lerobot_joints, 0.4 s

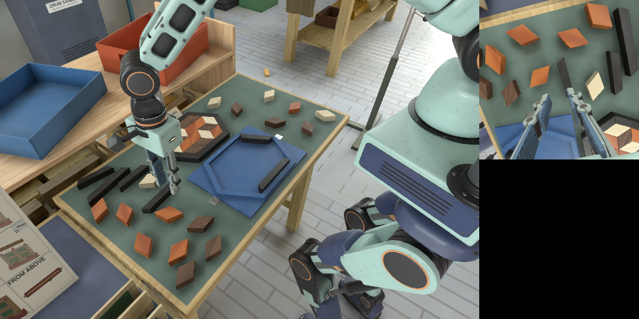R joints -35 58 21 86 -26 42 -42, 393 423 781, -2 0 -100, 95 32 -2, 34. Torso joints 365. Base. Camera -96 584 1343, 56 -43 -71, -61 -79 0
{"j1.pos": -35.1, "j2.pos": 57.9, "j3.pos": 20.8, "j4.pos": 86.0, "j5.pos": -25.7, "j6.pos": 41.6, "j7.pos": -42.1, "grip.pos": 24, "t1.pos": 364.9, "forward.pos": 0.0, "left.pos": 0.0, "turn_left.pos": 0.0}

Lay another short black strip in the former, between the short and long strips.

{"j1.pos": -36.6, "j2.pos": 60.6, "j3.pos": 21.1, "j4.pos": 79.8, "j5.pos": -25.7, "j6.pos": 44.0, "j7.pos": -42.8, "grip.pos": 24, "t1.pos": 365.0, "forward.pos": 0.0, "left.pos": 0.0, "turn_left.pos": 0.0}
